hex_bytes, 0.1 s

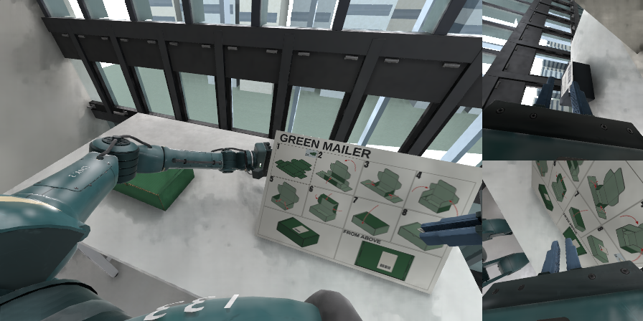R 325 309 169, -36 87 33, 65 -2 76, 12. L 160 419 496, 98 9 18, -9 100 -1, 30. Base. Head 23 41. Camera 524, 0 65 76, 100 0 0

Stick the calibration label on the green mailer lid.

800800800800800800E3D7F7852861800800800B96800800800800800
